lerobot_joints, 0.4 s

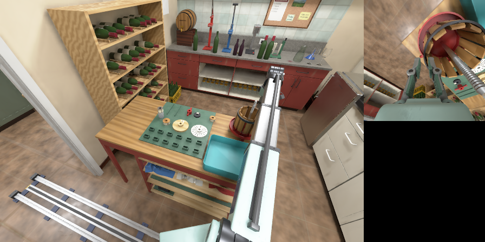R joints 35 99 190 190 0 -99 121, 727 -479 233, 0 -1 -100, -40 92 0, 18. Torso joints 623. Base. Camera 37 157 828, 72 -11 -69, -15 -99 0
{"j1.pos": 35.2, "j2.pos": 99.4, "j3.pos": 190.1, "j4.pos": 190.2, "j5.pos": -0.4, "j6.pos": -99.3, "j7.pos": 121.2, "grip.pos": 19, "t1.pos": 623.3, "forward.pos": 0.0, "left.pos": 0.0, "turn_left.pos": 0.0}

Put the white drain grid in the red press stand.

{"j1.pos": 31.0, "j2.pos": 102.8, "j3.pos": 195.5, "j4.pos": 195.6, "j5.pos": -3.7, "j6.pos": -104.7, "j7.pos": 119.5, "grip.pos": 60, "t1.pos": 623.2, "forward.pos": 0.1, "left.pos": 0.1, "turn_left.pos": 0.0}
